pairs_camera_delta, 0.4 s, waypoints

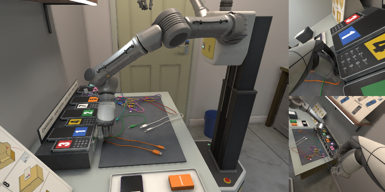R 23 -561 1156, 12 95 30, -71 29 -64, 23, tips 15 31 134, 25 70 135, 6 71 135, -11 71 131. L -167 171 738, -7 92 37, -19 -38 91, 2, tips 18 -38 122, 20 -64 123, 7 -48 67, -11 -47 60. Base. Camera 487, 0 -91 -41

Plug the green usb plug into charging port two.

R: position x=-1 y=+0 z=+1 rotation rx=+0.2 ry=+0.9 rz=+0.2 grip=+1 thumb thumb_x=+0 thumb_y=+0 thumb_z=+0 index index_x=+0 index_y=+1 index_z=+0 middle middle_x=+0 middle_y=+0 middle_z=+0 | L: position x=-4 y=-1 z=+2 rotation rx=+0.2 ry=-0.2 rz=-0.5 grip=-2 thumb thumb_x=+6 thumb_y=-24 thumb_z=-11 index index_x=+3 index_y=+21 index_z=-11 middle middle_x=+0 middle_y=+0 middle_z=+1 ring ring_x=+0 ring_y=+1 ring_z=+0 | base forward=+0 left=+0 turn_left=+0.0
